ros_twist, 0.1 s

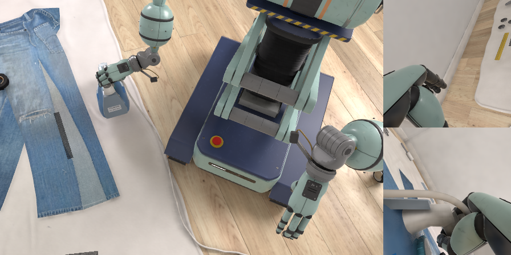R 194 -583 169, 22 -63 -74, 79 -33 51, 0, tips 22 43 120, 20 56 122, 5 46 122, -12 52 122. L 510 151 474, 0 0 -100, -100 0 0, 96, tips 15 12 123, 21 -106 124, 4 -106 125, -13 -107 122. Camera 886 -38 1347, -49 -12 -87, -38 92 9

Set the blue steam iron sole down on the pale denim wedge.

right_twist: {linear: {x: 0.129, y: 0.055, z: -0.028}, angular: {x: -0.14, y: 0.03, z: 0.13}}
right_gripper: {position: 0.000}
right_thumb: {thumb_x: 0.000, thumb_y: 0.000, thumb_z: 0.000}
right_index: {index_x: 0.000, index_y: 0.000, index_z: 0.000}
right_middle: {middle_x: 0.000, middle_y: 0.000, middle_z: 0.000}
right_ring: {ring_x: 0.000, ring_y: 0.000, ring_z: 0.000}
left_twist: {linear: {x: 0.000, y: 0.000, z: 0.000}, angular: {x: 0.00, y: 0.00, z: 0.00}}
left_gripper: {position: 0.096}
left_thumb: {thumb_x: 0.000, thumb_y: 0.000, thumb_z: 0.000}
left_index: {index_x: 0.000, index_y: 0.000, index_z: 0.000}
left_middle: {middle_x: 0.000, middle_y: 0.000, middle_z: 0.000}
left_ring: {ring_x: 0.000, ring_y: 0.000, ring_z: 0.000}
